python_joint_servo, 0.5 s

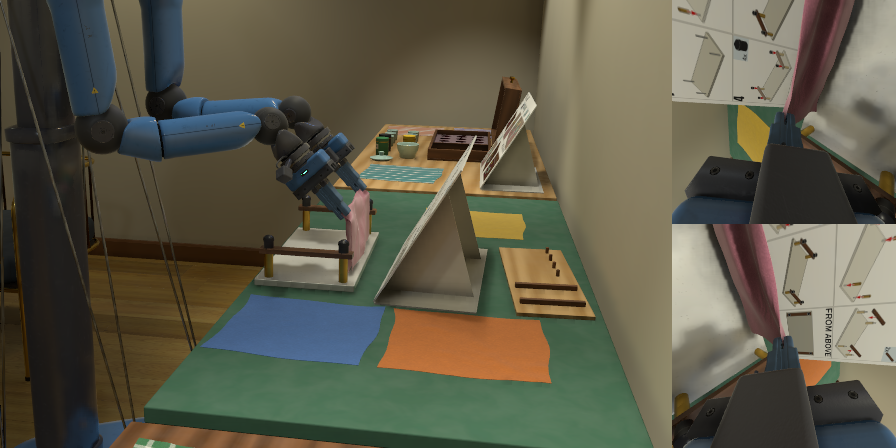R joints -28 0 96 -21 -59 -57, 543 -47 943, 67 1 -74, 74 0 67, 2. L joints -6 -7 103 -5 -53 -82, 541 182 943, 68 0 -73, -73 0 -68, 2. Torso joints 812. Base. Camera 810 -1610 1338, -17 95 -26, 98 18 2
right.servo_j([-0.492, -0.008, 1.679, -0.374, -1.025, -0.997])
right.gripper.move(0.002)
left.servo_j([-0.107, -0.125, 1.798, -0.092, -0.930, -1.434])
left.gripper.move(0.002)
torso.move(0.812)
base.move(0.000, 0.000, 0.000)

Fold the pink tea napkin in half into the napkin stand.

right.servo_j([-0.542, -0.075, 1.658, -0.461, -0.935, -0.884])
left.servo_j([-0.115, -0.204, 1.777, -0.120, -0.793, -1.406])
left.gripper.move(0.000)
